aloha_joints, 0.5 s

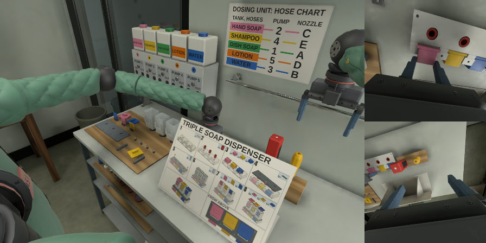R joints 99 57 -87 95 -85 100 -142, 813 -404 350, 0 0 -100, 0 -100 0, 110. L joints 82 24 -95 89 82 -81 66, 822 -11 57, 0 0 -100, 0 -100 0, 43. Torso joints 615. Base. Camera 163 -458 669, 62 58 -52, 68 -73 0
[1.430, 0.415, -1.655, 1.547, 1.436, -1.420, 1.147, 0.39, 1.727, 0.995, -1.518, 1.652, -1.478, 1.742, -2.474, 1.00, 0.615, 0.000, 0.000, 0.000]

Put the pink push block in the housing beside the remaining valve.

[1.416, 0.413, -1.659, 1.541, 1.423, -1.410, 1.145, 0.30, 1.727, 0.995, -1.518, 1.652, -1.477, 1.742, -2.474, 1.00, 0.615, 0.000, 0.000, 0.000]
